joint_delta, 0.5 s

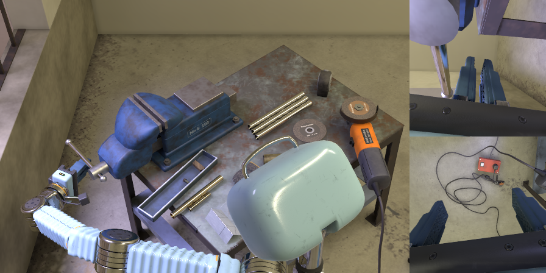R joints -47 32 -9 55 -11 106 37, 450 21 775, 0 0 -100, 0 100 0, 94. L joints -46 -68 -113 43 31 70 -21, 2 874 475, 91 40 -14, -16 1 -99, 12. Torso joints 133. Camera -528 -399 1916, 42 56 -72, 76 -65 -6

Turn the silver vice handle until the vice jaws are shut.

R500499500500500500499500 L630628547668567468523488
